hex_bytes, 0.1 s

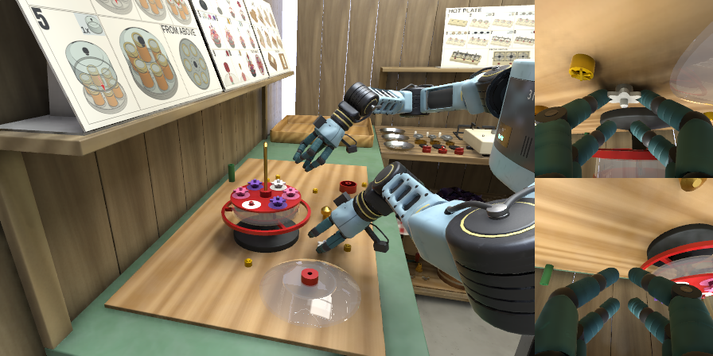R 96 281 848, -66 74 -7, 11 0 -99, 8, tips 19 -12 131, 19 12 131, -19 12 131, -19 -12 131. L 118 391 637, -52 74 43, -63 0 -77, 27, tips 19 22 131, 19 -22 131, -19 -16 130, -19 15 129. Base. Camera 427, 0 36 93, 100 1 0

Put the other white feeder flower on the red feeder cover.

800800800800800800EC98008008008008008008008008008008008007E78007E6800800800E518007E57FE8008177FE80081A7F88007E67F8800800800
